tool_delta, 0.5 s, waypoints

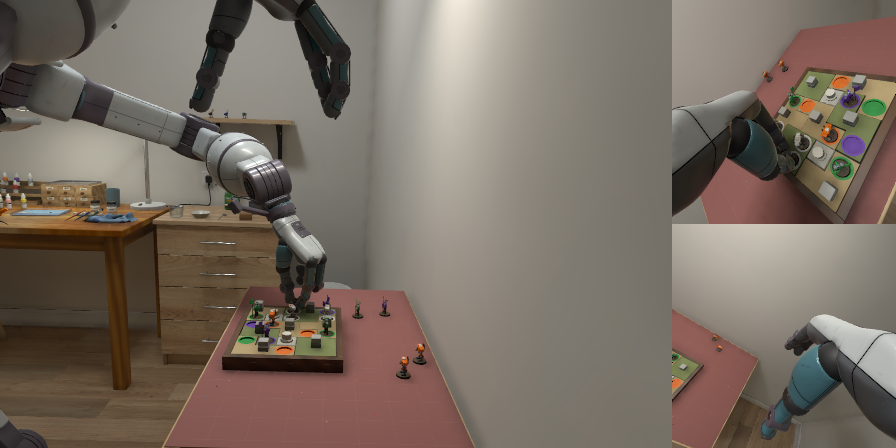R -76 -33 529, 0 100 0, 100 0 1, 119, tips 21 -14 152, 30 130 154, 6 130 155. L -71 344 936, -8 99 8, -86 -11 49, 0, tips 21 -42 153, 24 -70 155, 9 -55 87. Base. Camera 1181, 1 19 98, 100 -3 0

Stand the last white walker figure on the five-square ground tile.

R501500499500500500500 L498505502510502500501t500501500i500499500m500500500 B500500500
